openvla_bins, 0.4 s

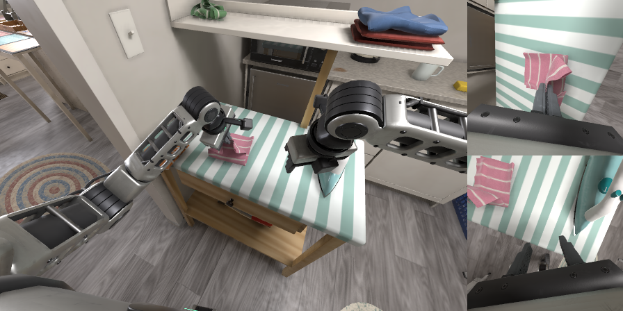R 167 25 424, 4 40 91, 99 -15 3, 55. L -20 -52 559, 22 25 94, -40 91 -14, 2. Base. Head 9 49. Camera 1354, 0 -66 -75

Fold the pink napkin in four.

128 128 128 128 128 128 127 130 121 136 108 125 124 0 128 128 128 128 128
